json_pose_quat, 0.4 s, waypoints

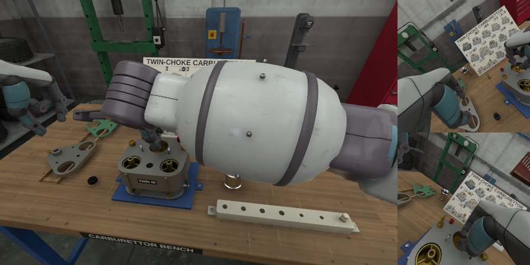R 763 35 966, 16 5 -99, 98 14 16, 2, tips 21 41 153, 24 71 155, 9 55 79. L 702 279 1044, 0 1 -100, -100 3 0, 23, tips 21 -28 154, 23 -88 155, 8 -54 93. Camera 385 -147 1284, 80 14 -59, 16 -99 -1
{"right": {"position": [0.763, 0.035, 0.966], "rotation": [0.043, 0.652, 0.754, 0.072], "gripper": 0.002, "thumb": [0.021, 0.041, 0.153], "index": [0.024, 0.071, 0.155], "middle": [0.009, 0.055, 0.079]}, "left": {"position": [0.702, 0.279, 1.044], "rotation": [0.003, -0.698, 0.716, 0.004], "gripper": 0.023, "thumb": [0.021, -0.028, 0.154], "index": [0.023, -0.088, 0.155], "middle": [0.008, -0.054, 0.093]}}

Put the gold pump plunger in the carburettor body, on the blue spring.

{"right": {"position": [0.763, 0.035, 0.974], "gripper": 0.006, "thumb": [0.021, 0.038, 0.153], "index": [0.023, 0.078, 0.155], "middle": [0.009, 0.054, 0.089]}, "left": {"position": [0.707, 0.274, 1.040], "gripper": 0.017, "thumb": [0.021, -0.034, 0.154], "index": [0.023, -0.082, 0.155]}}
